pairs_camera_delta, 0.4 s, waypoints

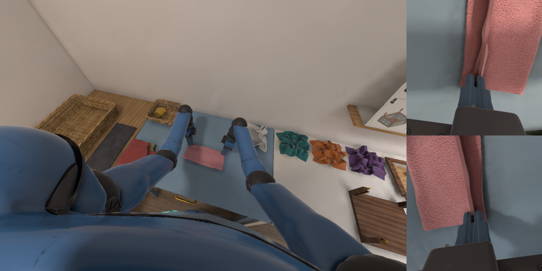R 126 104 892, -26 72 65, 29 -58 76, 3. L -83 48 931, 7 80 59, -30 58 -76, 2. Base. Camera 1610, 0 -56 -83

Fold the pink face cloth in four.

R: position x=+3 y=-1 z=+5 rotation rx=-0.1 ry=+0.0 rz=+0.0 grip=+15 | L: position x=+1 y=-5 z=+7 rotation rx=-0.1 ry=+0.0 rz=+0.0 grip=+15 | base forward=+0 left=+0 turn_left=+0.0
